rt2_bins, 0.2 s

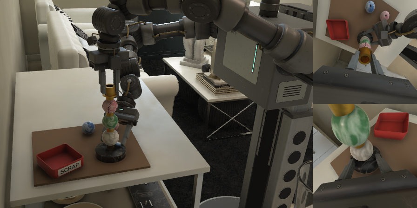R 593 -8 851, 49 60 -63, 78 -63 0, 62. L 607 10 1050, 0 1 -100, -98 -18 0, 33. Base. Camera 852 989 1483, -34 -83 -43, -93 36 4

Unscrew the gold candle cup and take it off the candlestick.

0 128 128 128 128 128 128 112 128 128 128 129 128 210 201 128 128 128
